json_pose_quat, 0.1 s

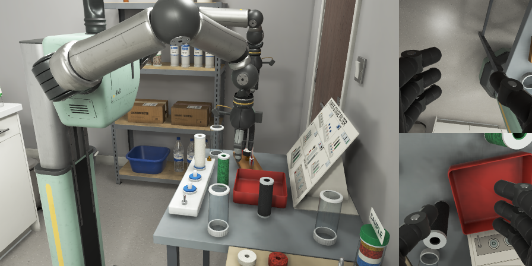R 519 -28 1028, -1 7 -100, 11 99 7, 60, tips 0 -39 145, 23 38 146, 0 38 147, -23 37 147. L 523 548 1103, 1 -1 -100, 11 -99 1, 52, tips 0 36 145, 23 -33 147, 0 -34 146, -23 -34 146. Base. Camera 572 -973 1429, -18 92 -34, 98 19 0
{"right": {"position": [0.519, -0.028, 1.028], "rotation": [0.005, -0.053, -0.998, -0.033], "gripper": 0.060, "thumb": [0.000, -0.039, 0.145], "index": [0.023, 0.038, 0.146], "middle": [0.000, 0.038, 0.147], "ring": [-0.023, 0.037, 0.147]}, "left": {"position": [0.523, 0.548, 1.103], "rotation": [0.007, 0.998, 0.055, 0.002], "gripper": 0.052, "thumb": [0.000, 0.036, 0.145], "index": [0.023, -0.033, 0.147], "middle": [0.000, -0.034, 0.146], "ring": [-0.023, -0.034, 0.146]}, "base": [0.000, 0.000, 0.000]}

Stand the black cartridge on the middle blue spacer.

{"right": {"position": [0.566, -0.067, 1.018], "rotation": [0.003, -0.053, -0.998, -0.031], "thumb": [0.000, -0.040, 0.145], "index": [0.023, 0.037, 0.146], "middle": [0.000, 0.039, 0.147], "ring": [-0.023, 0.037, 0.146]}, "left": {"position": [0.524, 0.548, 1.103], "index": [0.023, -0.034, 0.147], "ring": [-0.023, -0.033, 0.147]}}
